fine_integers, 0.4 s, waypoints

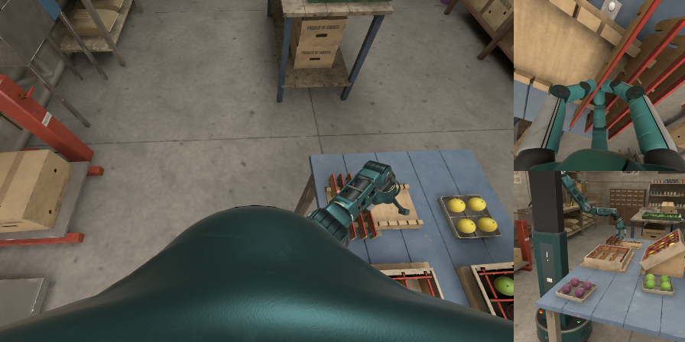R 390 -408 60, 0 0 -100, -3 100 0, 6, tips 0 -14 153, 10 6 153, -8 4 153. Base. Camera 94 -1 868, 47 -1 -88, -1 -100 0
38992,-40783,5959,-461,31378,-11,618,0,-1391,15304,1000,577,15277,-755,436,15326,0,0,0

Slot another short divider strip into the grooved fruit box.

38977,-40791,6668,-459,31382,-8,1784,0,1053,13852,-1828,-1012,13167,1840,-1119,13116,1,0,-4
